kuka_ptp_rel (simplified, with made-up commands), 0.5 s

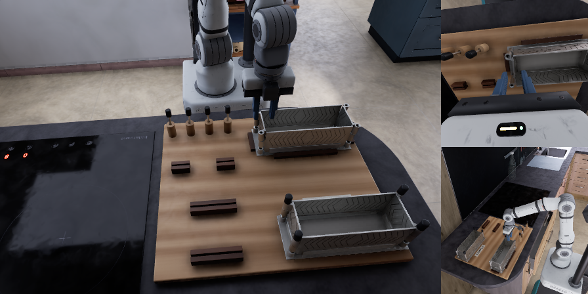R joints -14 4 113 0 63 15, 460 101 127, 1 0 -100, 1 100 0, 29. Torso joints 555. Base. Camera 990 -39 626, -65 3 -76, 8 100 -2

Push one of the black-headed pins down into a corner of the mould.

PTP_REL {A1 9.70, A2 -8.05, A3 6.79, A4 -0.02, A5 1.64, A6 -9.75}
